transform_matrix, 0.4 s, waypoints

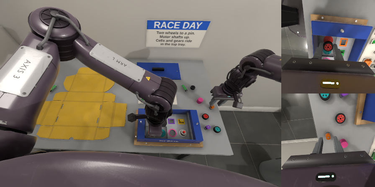R 485 -337 55, 0 0 -100, -8 100 0, 31. L 311 -24 64, 0 0 -100, 100 9 0, 29. Base. Head 7 57. Camera 125 6 640, 54 7 -84, 12 -99 0
right matrix: -0.997 -0.077 -0.001 0.485 -0.077 0.997 0.000 -0.337 0.001 0.001 -1.000 0.055; gripper: 0.031
left matrix: -0.089 0.996 -0.004 0.311 0.996 0.089 0.004 -0.024 0.004 -0.003 -1.000 0.064; gripper: 0.029
base: 0.000 0.000 0.000
head: 0.121 0.994

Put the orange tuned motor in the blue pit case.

right matrix: -0.984 -0.179 -0.003 0.485 -0.179 0.984 0.002 -0.336 0.002 0.002 -1.000 0.037
left matrix: -0.088 0.996 0.005 0.311 0.996 0.088 -0.003 -0.024 -0.003 0.005 -1.000 0.046; gripper: 0.000
